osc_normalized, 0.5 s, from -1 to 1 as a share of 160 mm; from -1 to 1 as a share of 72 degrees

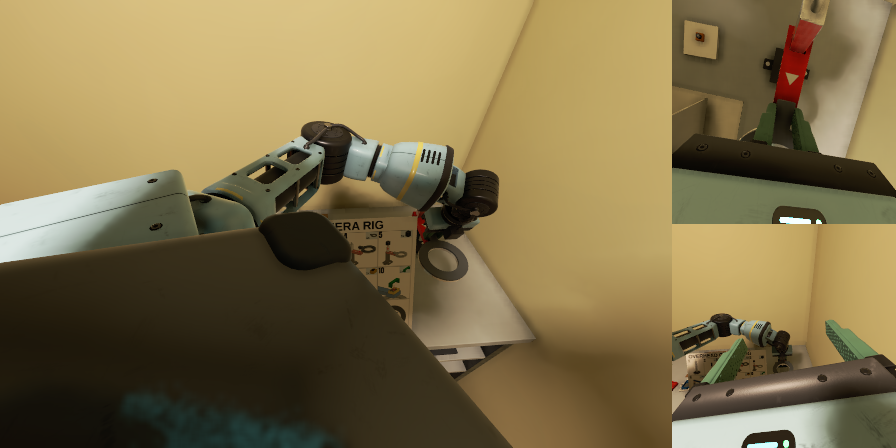R 378 -63 1371, 52 85 -7, 84 -50 20, 110. L 572 290 950, 18 33 -93, 88 -47 0, 23. Base. Head 57 43. Camera 111 69 1398, 39 61 -69, 84 -54 0

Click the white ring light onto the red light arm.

[0.000, 0.000, 0.000, 0.000, 0.000, 0.000, -1.00, -0.002, 0.002, 0.042, 0.004, -0.002, 0.002, 0.28, 0.000, 0.000, 0.000, 0.000, 0.000]
